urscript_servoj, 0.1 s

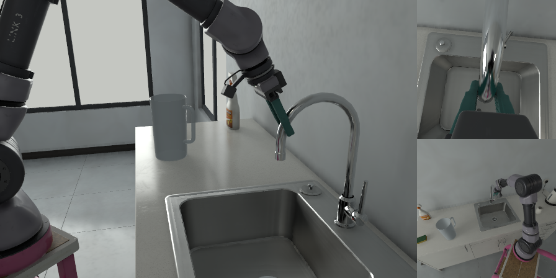R joints 26 19 -15 106 -4 34 -6, 707 -494 282, 33 -32 -89, -70 -71 0, 23. Camera -58 -802 539, 78 54 -33, 56 -83 -2
servoj([0.4552, 0.3246, -0.2586, 1.8453, -0.0727, 0.5863, -0.1073])
rq_move(182)

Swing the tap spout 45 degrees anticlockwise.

servoj([0.4511, 0.3193, -0.2621, 1.8470, -0.0785, 0.5916, -0.1033])
rq_move(255)
